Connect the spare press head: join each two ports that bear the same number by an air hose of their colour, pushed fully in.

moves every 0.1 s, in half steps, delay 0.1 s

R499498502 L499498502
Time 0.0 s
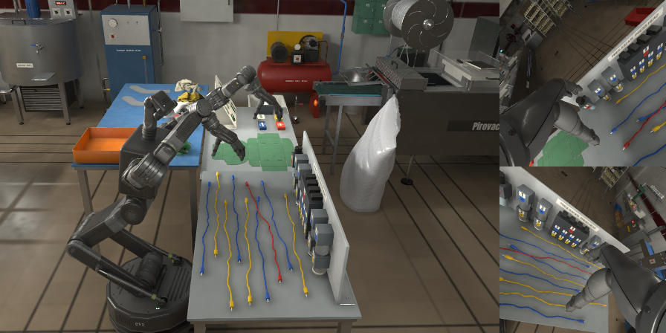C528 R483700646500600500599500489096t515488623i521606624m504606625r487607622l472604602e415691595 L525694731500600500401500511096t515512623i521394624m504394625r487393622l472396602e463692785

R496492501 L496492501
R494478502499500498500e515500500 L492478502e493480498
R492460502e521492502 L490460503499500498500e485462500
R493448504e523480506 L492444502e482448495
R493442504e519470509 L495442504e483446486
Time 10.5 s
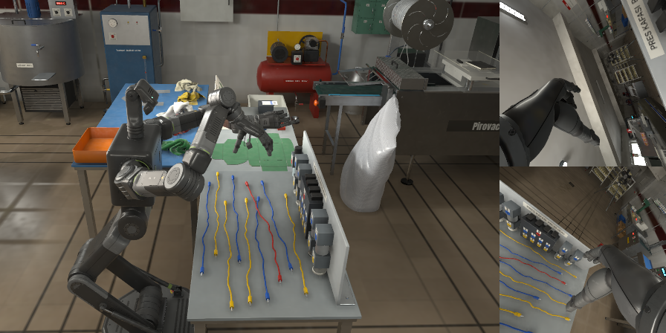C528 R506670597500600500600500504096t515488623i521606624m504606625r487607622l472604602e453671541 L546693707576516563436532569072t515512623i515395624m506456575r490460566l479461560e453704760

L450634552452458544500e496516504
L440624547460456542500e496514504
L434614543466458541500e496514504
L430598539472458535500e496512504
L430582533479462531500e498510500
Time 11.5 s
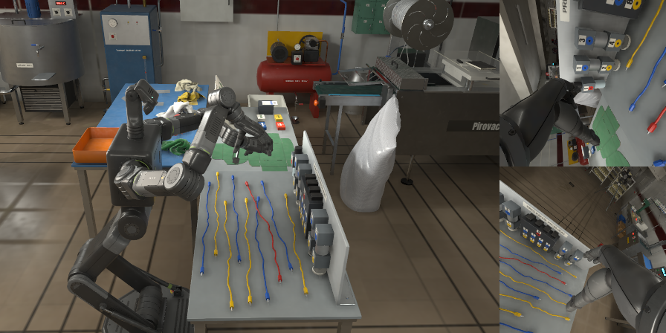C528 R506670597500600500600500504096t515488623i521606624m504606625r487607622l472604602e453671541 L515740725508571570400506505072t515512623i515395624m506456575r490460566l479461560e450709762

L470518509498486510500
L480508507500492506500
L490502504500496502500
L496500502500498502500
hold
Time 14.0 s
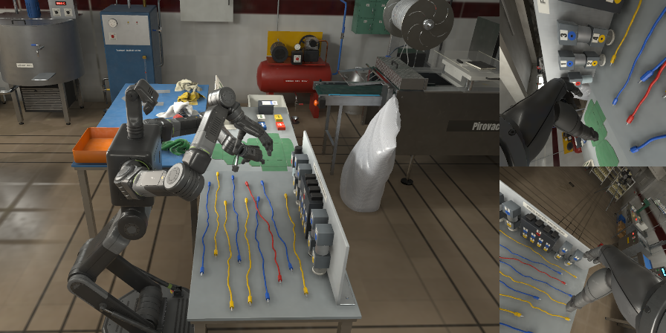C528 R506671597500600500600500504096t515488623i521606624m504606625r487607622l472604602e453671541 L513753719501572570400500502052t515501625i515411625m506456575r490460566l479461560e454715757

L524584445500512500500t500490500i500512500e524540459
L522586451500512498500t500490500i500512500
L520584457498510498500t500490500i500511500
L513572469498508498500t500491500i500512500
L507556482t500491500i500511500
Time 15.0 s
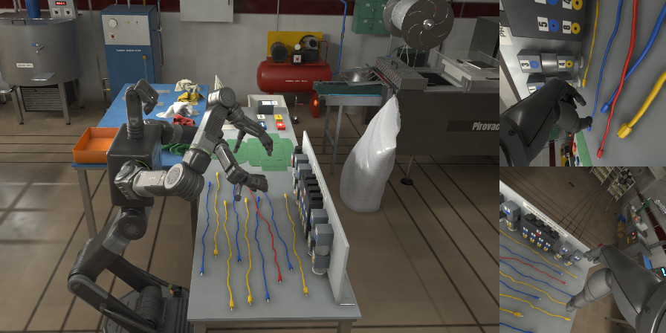C528 R506670597500600500600500504096t515488623i521606624m504606625r487607622l472604602e453671541 L519779706508572569401501511013t515474625i515436626m506456575r490460566l479461560e459728746

Lt500495499i500503499
Lt499501501i498493502m500500501
Lr500500501
Li499496501
L498502500
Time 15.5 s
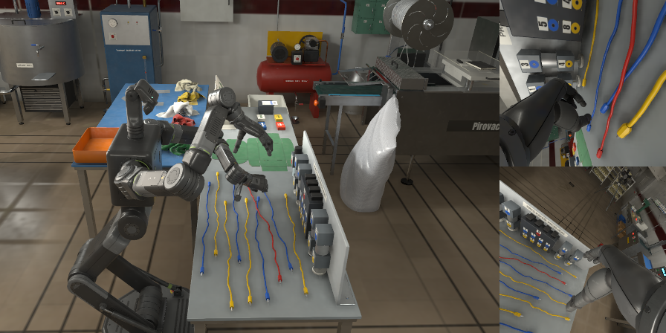C528 R506671597500600500600500504096t515488623i521606624m504606625r487607622l472604602e453671541 L519780706508572569401501511009t515470624i515437626m506456575r490460566l478461559e458729746

L498512500
L498526498
L498536498500502502500m500500499e500510492
L496538500
L498528500
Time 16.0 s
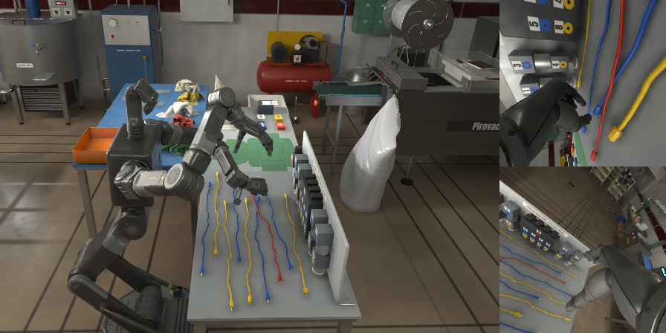C528 R506670597500600500600500504096t515488623i521606624m504606625r487607622l472604602e453671541 L519786706508572569401500512009t515470624i515436626m506456574r490460566l478461559e458731745

L500516500
L506504500
L508500500
L508498498500500500500
L506502498
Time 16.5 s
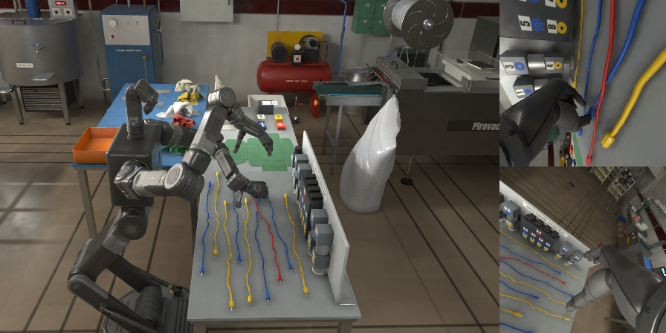C528 R506670597500600500600500504096t515488623i521606624m504606625r487607622l472604602e453671541 L521789706508572569401500512009t515471624i515436626m506456574r490460566l478461559e459732744

L500508500
L496510502
L494512502t502499500
L496510504t504499500
L498508504t505498500
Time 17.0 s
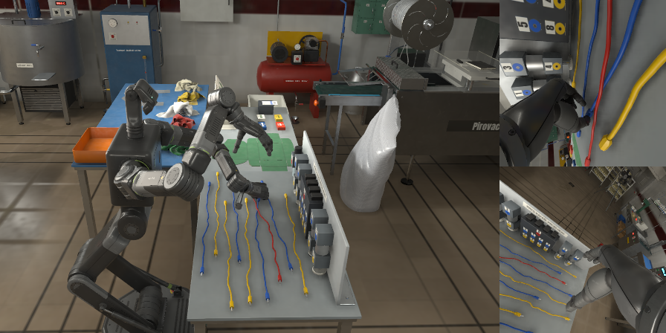C528 R506670597500600500600500504096t515488623i521606624m504606625r487607622l472604602e453671541 L520791705508572569401500512010t514471624i515436626m506456574r490460566l478461559e458733743

Lt502499500
hold
Lt500495500i501506500
hold
Lt500494500i501506500
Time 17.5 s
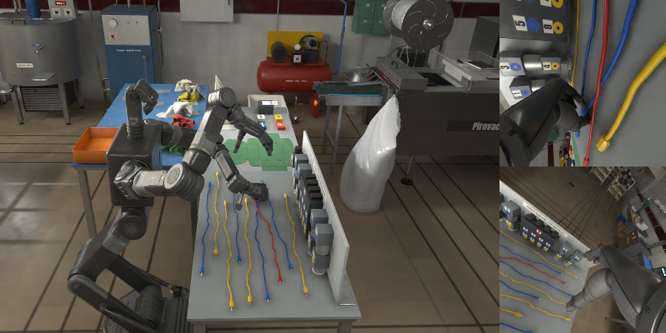C528 R506671597500600500600500504096t515488623i521606624m504606625r487607622l472604602e453671541 L521791706508572569401500512007t515469625i515438626m506456574r490460566l478461559e458733743

Lt500497500i501507500
Lt501488496i502514495m500500499r500499498
Lt503476490i505525488m500500497r500500497l500500498
Lt504466484i507533481l501500497
Lt503474489i505525488m500500497r500500497
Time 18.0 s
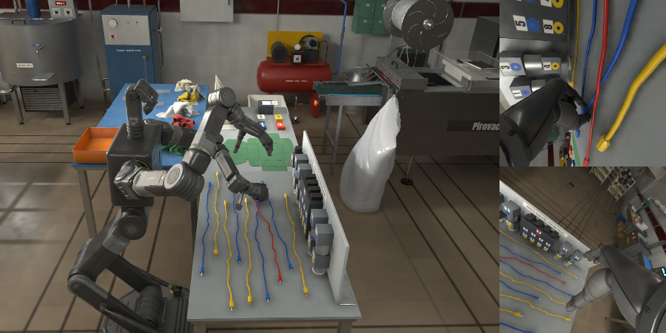C528 R506671597500600500600500504096t515488623i521606624m504606625r487607622l472604602e453671541 L521791706508572569401500512002t515466624i516442625m506456572r490460564l478460558e458733743

Lt503480493i504519492m500500497r500500497l501499498
Lt503477491i504522490m500500497r500500497l501499498
Lt503474489i504526488m500500497r500500497l500500498
Lt504471487i503529485m500500497r500500497l500500498
Lt505468485i504531483m500500497l500500498
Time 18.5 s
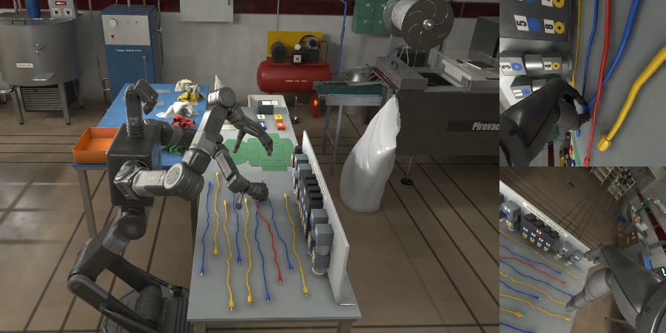C528 R506671597500600500600500504096t515488623i521606624m504606625r487607622l472604602e453671541 L521791706508572569401500512001t514466624i517442626m506456567r490460560l479460554e458733743

Lm500500497r500499497l500499498
Lt505472487i505527486m500500497l500499498
L498496504t506468485i506531484m500500497
L497480516i506531483m500499498r499499499l500499499
L496462534500498500500
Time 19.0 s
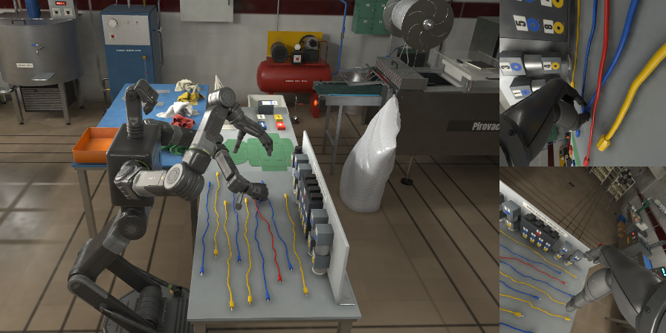C528 R506671597500600500600500504096t515488623i521606624m504606625r487607622l472604602e453671541 L521790706508572569401499512001t515465624i516442626m506455563r490459557l478459552e458733744

L495456566500492500500t504476490i504525488m500499499r499499499l500499499
L490468590500486500500t503484494i503517493r500499499e472472555
L489488606500482500500t502486495i502515494e465476557
L491504604500482500500r500498499
L493522576500488500500
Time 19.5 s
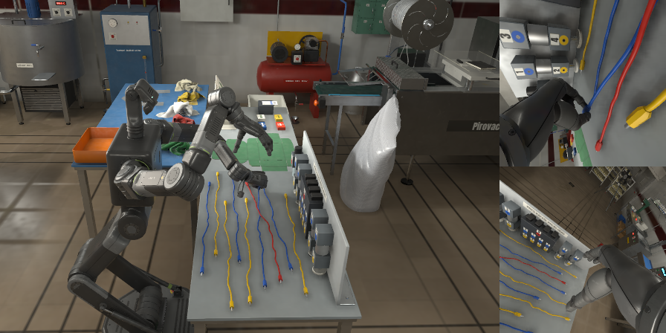C528 R506670597500600500600500504096t515488623i521606624m504606625r487607622l472604602e453671541 L519785728500572569400499500003t516466624i516442626m506454562r490458556l478458551e451727757

L496530540500494500500
L497526512
L498518502
L498508498
hold
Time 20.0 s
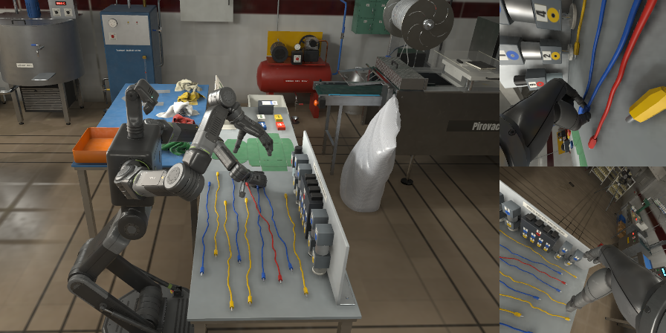C528 R506671597500600500600500504096t515488623i521606624m504606625r487607622l472604602e453671541 L518791733498572569400499498003t516466624i516442625m506454562r490457555l478458551e449729758

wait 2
Ri499500500m500493500r500499500
Ri497500500m500467494r500480501l501492504
Ri495500500m501444473r501448487l503463506
Ri495500500m502448456r502437457l507439486
Rm502470460r502456447l507444457
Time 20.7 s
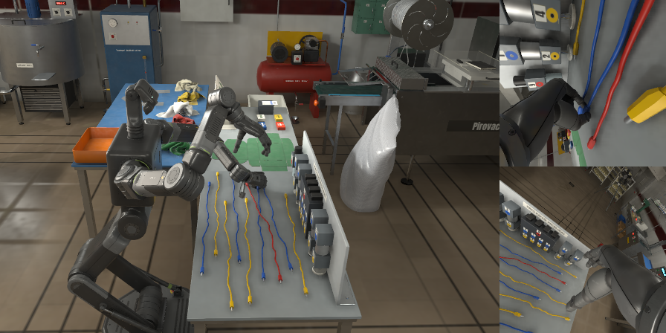C528 R506670597500600500600500504080t515488623i517605624m505561611r488570618l473582609e453671541 L518791733498572569400499498003t516466624i516442625m506454562r490457555l478458551e449729758

Rm501491477r502484459l505472452
Rm501498492r501498486l501496470
Rm500499494r500500498l500501493
Rm500500496r500500498l500500498
Rm500500497r500500498l500500498
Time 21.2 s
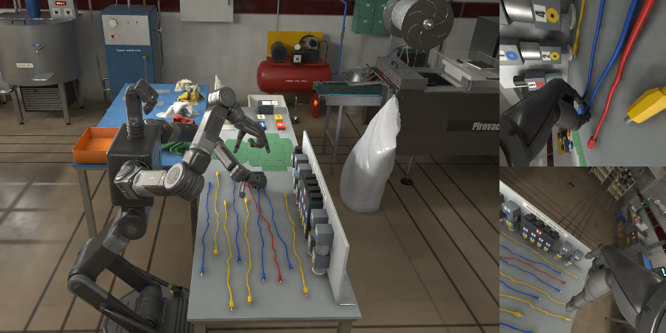C528 R506670597500600500600500504072t515488623i515605624m506543577r490540570l479539561e453671541 L518791733498572569400499498003t516466624i516442625m506454562r490457555l478458551e449729758

Rr500500498l500500498
Rr500500498
hold
R500500502502500500500
R502502508506500500500
R505506516512498501500
R507510524516498503500
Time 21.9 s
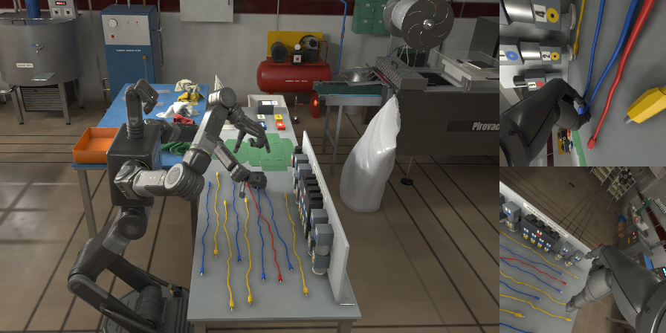C528 R506671598500600503600500504072t515488623i515605624m506543574r490540567l479539560e453672541 L518791733498572569400499498003t516466624i516442625m506454562r490457555l478458551e449729758

R511514531522498503500e504510498
R512516539528498503500e502514494
R512518543534498506500e502520492
R512518551540498508500e506524494
R513516557548498512500e508530494
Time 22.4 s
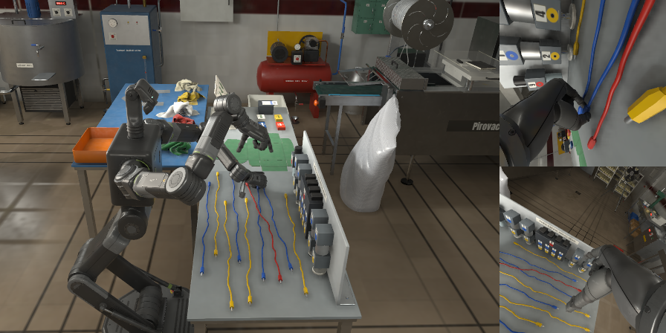C528 R509675608496597525600503507072t515488623i515605624m506543574r490540567l479539560e455676540 L518791733498572569400499498003t516466624i516442625m506454562r490457555l478458551e449729758

R515512561553500514500e508530494
R515508561557502517500e506534492
R515502559563506521500e504536490
R515496557569508525500e504540490
R518486553573510529500e506544492
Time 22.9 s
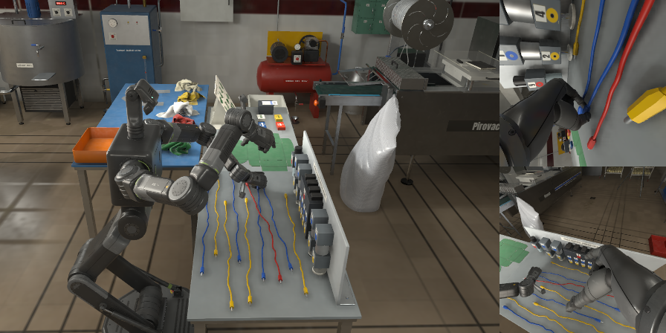C528 R513677625484572568599514509072t515488623i515605624m506543574r490540567l479539560e456685538 L518791733498572569400499498003t516466624i516442625m506454562r490457555l478458551e449729758

R518478545577512533500e504542492
R520464537580514540500e500542490 Lt501486495
R519454525584514544500e498544490
R517442517588512546500e496540490
R516430505592512550500e494536490
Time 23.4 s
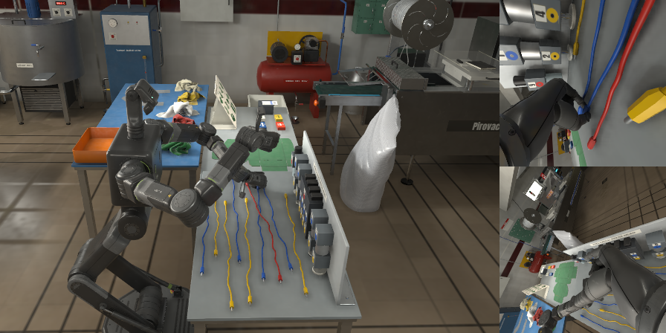C528 R519666636480505598591538516072t515488623i515605624m506543574r490540567l479539560e457695536 L518791733498572569400499498003t516466624i516442625m506454562r490457555l478458551e449729758

R516424491594510554500e498534494
R519426473595508558500e496532494
R528434457597506562500e496534494
R535444441597504564500e496528496
R543472428599502569500
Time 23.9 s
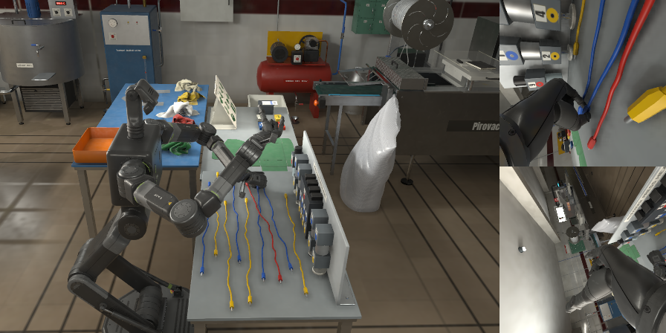C528 R525647631502433574572553545072t515488623i515605624m506543574r490540567l479539560e456701535 L518790733498572569400500498003t516466624i516442625m506454562r490457555l478458551e449729758

R548490416599504567500
R552516408597506566500
R554540404595506566500
R550562406593508566500e492526496
R542584410591512564500e490520494
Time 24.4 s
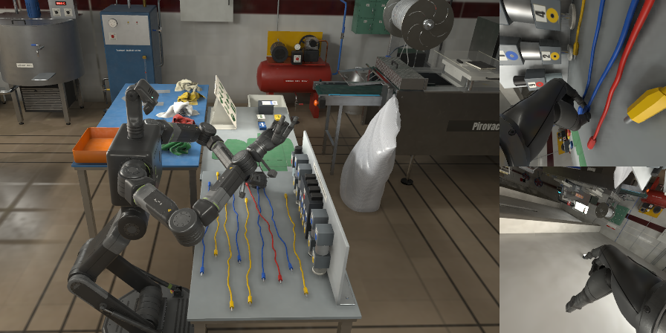C528 R541649604558418495545527585072t515488623i515605624m506543574r490540567l479539560e454711533 L518791733498572569400499498003t516466624i516442625m506454562r490457555l478458551e449729758

R532600415589516562500e490520494
R521614423585518558500e492524496 Lt500485495
R509624430582522556500e492522496
R495628438576526553500e490522496
R480628445568528551500e490520496
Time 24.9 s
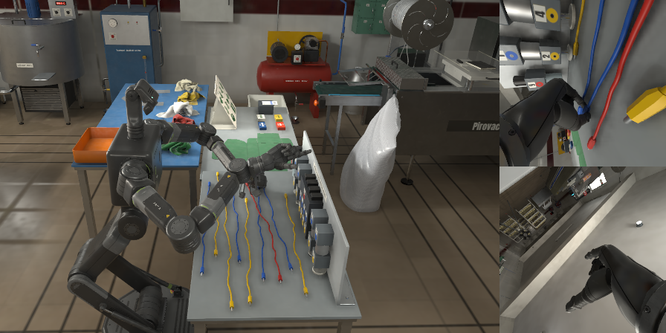C528 R549680582581481444555487583072t515488623i515605624m506543574r490540567l479539560e451716532 L518791733498572569400499498003t515466624i516442625m506454562r490457555l478458551e449729758

R470628451562530549500e490522498
R460626452556534545500e488520495
R452616454548538540500e488514493
R446610452542540538500e486516493
R442602451534540536500e484514491
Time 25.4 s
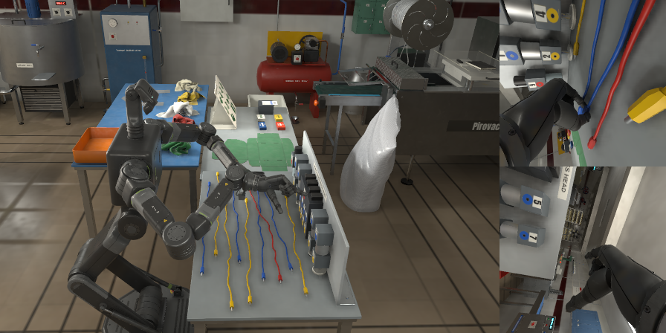C528 R539714569557542429582478553072t515488623i515605624m506543574r490540567l479539560e447720530 L518791733498572569400499498003t515466624i516442625m506454562r490457555l478458551e449729758

R440592451529540531500e482512491
R442580453523540527500e484510491
R444566457519538523500
R448554464513532519500
R453542470509526516500
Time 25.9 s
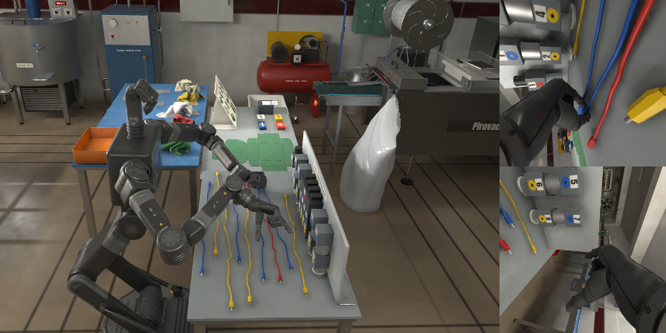C528 R523736557520568429598492519072t515488623i515605624m506543574r490540567l479539560e442723527 L518791733498572569400499498003t515466624i516442625m506454562r490457555l478458551e449729758

R463532476507522512500
R471522483506518508500
R480514489502512506500
hold
hold
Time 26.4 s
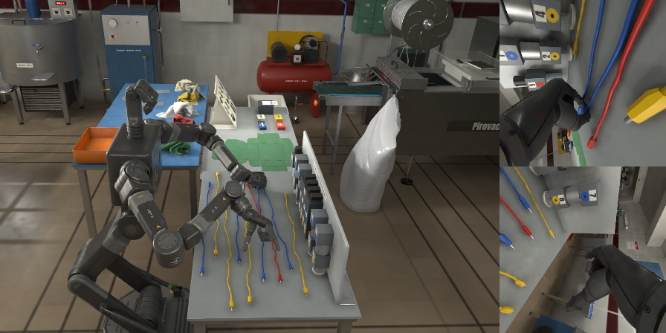C528 R515744552503572431600500504072t515488623i515605624m506543574r490540567l479539560e441724526 L518791733498572569400499498003t515466624i516442625m506454562r490457555l478458551e449729758

hold
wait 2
R496496502
R496494502
hold
hold
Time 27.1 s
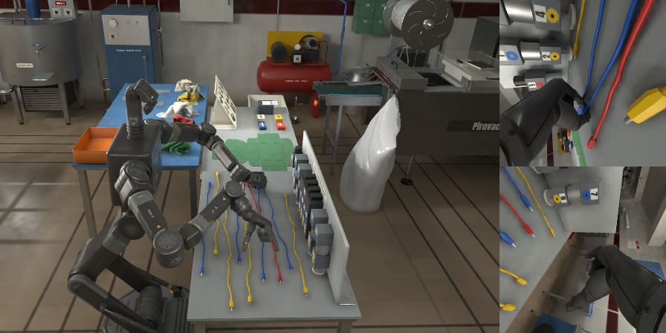C528 R515743552502572430600500504072t515488623i515605624m506543574r490540567l479539560e441724526 L518791733498572569400499498003t515466624i516442625m506454562r490457555l478458551e449729758

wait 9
Rt500503501i500491502 Lt501490497i502511496
Rt500509502i500486502 Lt500497499i500503499
Rt500511501i500484501 Lt500501500i500499500
Rt500511501i500488500 Lt500501500i500499500
Rt500510500i500489500 Lt500502500i500498500
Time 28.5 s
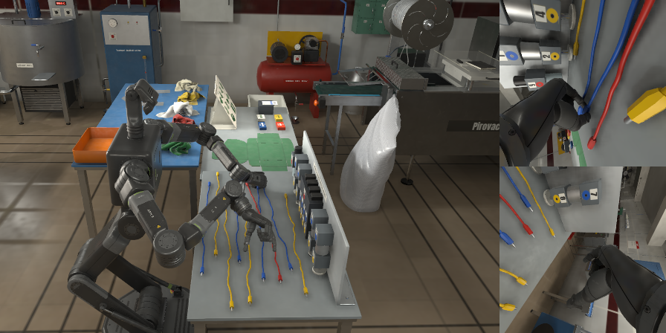C528 R515743552502572430600500504055t515497625i515590626m506543574r490540567l479539560e441724526 L518791733498572569400499498005t515468624i516440626m506454562r490457555l478458551e449729758

Rt500510500i500488500 Lt500502500i500498500
Rt500510500i500488500 Lt500505500i499494500m500500502r500501502l500501501
Rt500510500i500488500 Lt500503500m500500504r500501504l500501503
Rt500509500i500488500 Lm500501505r500502507l500501504
Rt500509500i500495500 Li500499500m500502507r500501505l501502506
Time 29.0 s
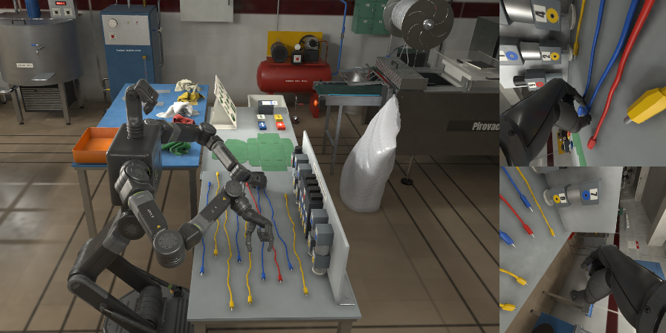C528 R515743552502572430600500504034t515510625i515574626m506543574r490540567l479539560e441724526 L518791733498572569400499498012t515472624i515435626m507455564r490458557l478458552e449729758

Rt500509500i500495500 Lm500501504r500501502l501501503
Rt500510500 Lr500500502
Rt500505499i500493499 Lm500500502r500500502l500500502
Rt501523494i503476492m500500497r500500498l500501498
Rt500504500i499500500m499500500r500500499l500501500 Lr500500502
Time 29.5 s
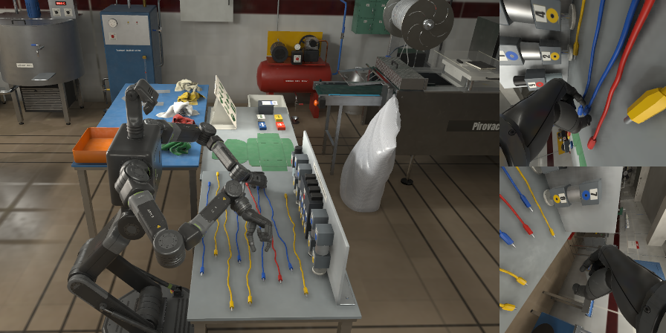C528 R515743552502572430600500504015t515524624i515564625m506543574r490540566l479539560e441724526 L518791733498572569400499498012t515472624i515434626m507456570r490459563l478460557e449729758

Rt501513497i502491497m500500499r500501499l500500499 Lm500500502r500500502
Rt499493502i498514503m500500502r500500501l500499501 Lm500500502l501501501
Ri499508502 L498496502r500501501
R498496500m500500501 Lm499500502r500501501
R496494500i499504501
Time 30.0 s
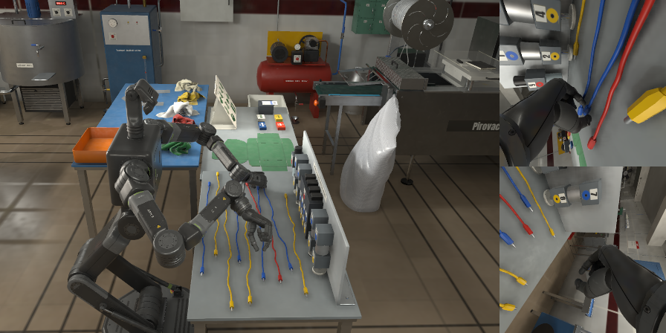C528 R515743552502572430600500504007t515531623i516562624m506543574r490540566l478539559e441724526 L518791733498572569400499498012t515472624i515434626m507457573r490459565l479461559e449729758

R500496502 L498492500
R516510503 L500472500
R536524504 L502448498500500498500
R554538502 L512422493e510466504
R566544503 L525408485500500498500e520458497
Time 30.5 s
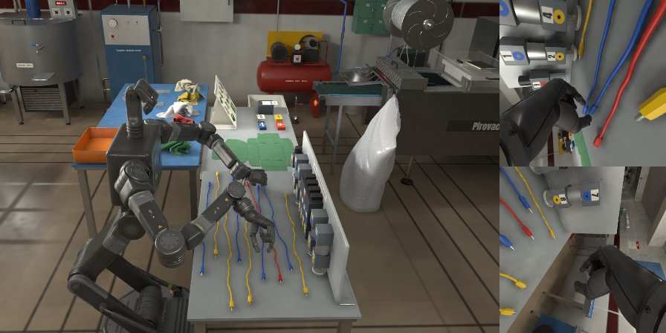C528 R520746553502572430600500504012t515528624i515565625m506544575r490540566l478539560e444726529 L519784733499572569400500498012t515472624i515434626m506457574r490460566l479461559e449726759

R572550501e533518531 L541402476500502496500
R572552501e533516533 L551412468500504496500
R570556503 L562426459500504494500
R564562503 L564450447500504494500
R562564503 L559498441500506494500
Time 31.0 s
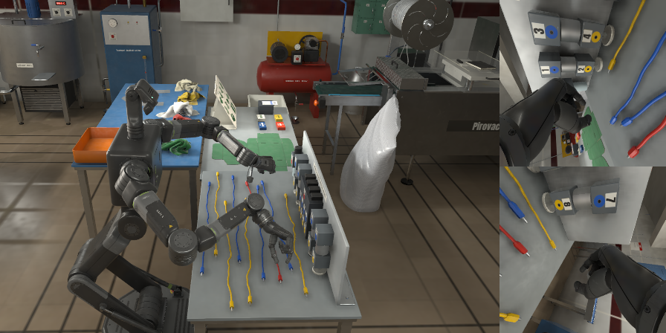C528 R536758553502572430600501503012t515528624i515565625m506544575r490540566l478539560e451730536 L530764726502572570400503500012t515472624i515434626m506457574r490460566l479461559e456718755

R562564503 L553542442500506494500
R564562505 L556570458
R562556505500498498500 L565570477500502496500
R552542504 L558556493
R540528502 L544540500
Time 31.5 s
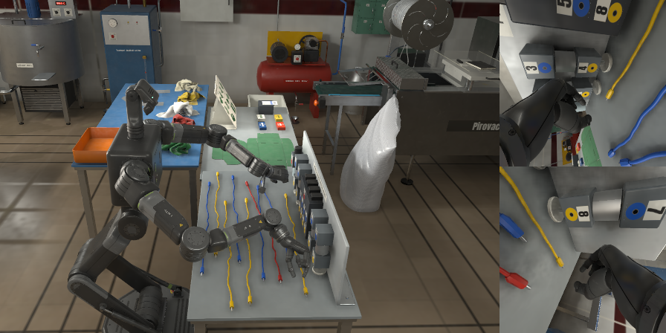C528 R553775554502572430600501503012t515528624i515565625m506544575r490540566l478539560e458736548 L546773714507572570400506503012t515472624i515434626m506457574r490460566l479461559e464724738

R522514501 L526522503
R510508500 L514510503
R504502502 L504504500e504496492
hold
L500500502
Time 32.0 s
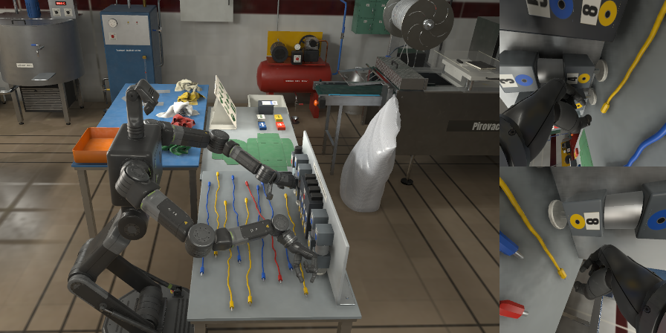C528 R559780554503572431600500504012t515528624i515565625m506544575r490540566l478539560e462737554 L553779714507571570400507503012t515472624i515434626m506457574r490460566l479461559e467726732

hold
hold
hold
R498508500 L498504502500504502500
R498522500 L498516502500510504500
R498538502 L498534502500516508500
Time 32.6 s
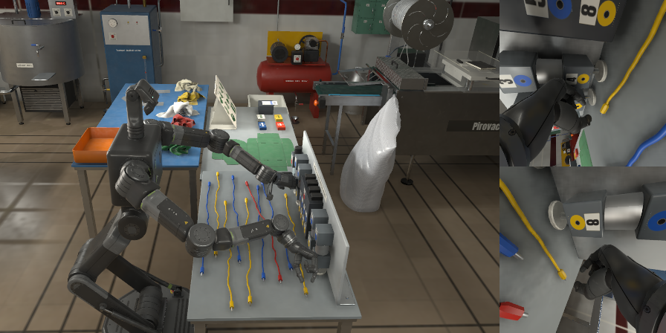C528 R559781554503572431600500504012t515528624i515565625m506544575r490540566l478539560e462738555 L553780714508572569400506505012t515472624i515434626m506457574r490460566l479461559e466726732

R498544502 L496544500500518510500
R498540502 L496542500500514508500
R498528502 L498532500500510504500
R498518502 L498522500
R496508500 L498514500
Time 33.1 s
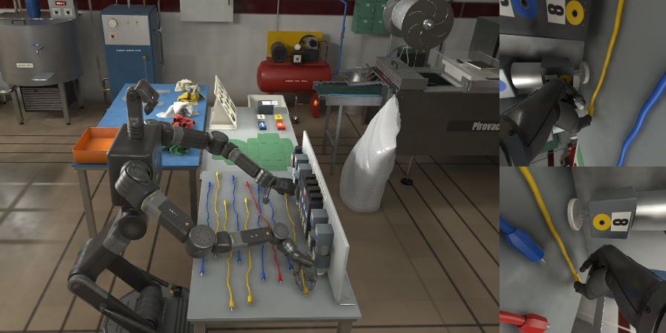C528 R559791554503572430600500504012t515528624i515565625m506544575r490540566l478539560e461741557 L553790714512572568401500517012t515472624i515434626m506457574r490460566l479461559e465730733

R498502500
hold
hold
Rt500502500i500497500 Lt500498501i500504500
Rt501505500i501495500 Lt500496501i500506500
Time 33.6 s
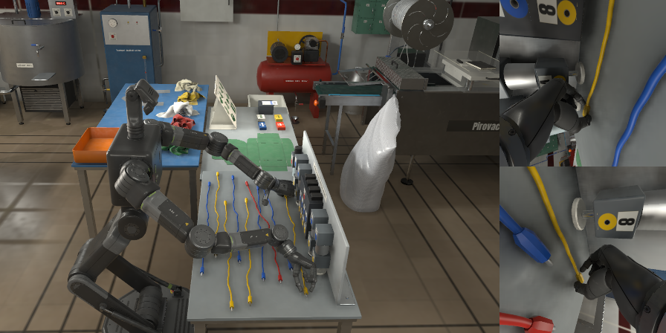C528 R559791554503572430600500504012t514528624i515565625m506544575r490540566l478539560e461741558 L553791714512572568401501517011t515472624i515434626m506457574r490460566l479461559e465731733

Lt500496500
Ri501494500 Lt501494500i501507500
Rt500504500i501494500 Lt501494499i501508499
Ri501493499 Li501508499
Rt500503500i501492499 Lt501494498i502509497
